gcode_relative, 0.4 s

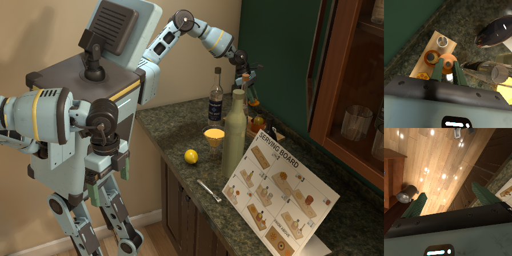R 366 -338 1241, 0 0 -100, 0 100 0, 110. L 418 653 1078, 49 -5 -87, -13 -99 -1, 23. Base. Camera 895 -930 1891, -39 76 -52, 89 46 2

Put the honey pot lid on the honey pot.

T2 G91 G1 X45.6 Y9.5 Z-39.2 A-0.4 B-0.1 C10.2 S0.0
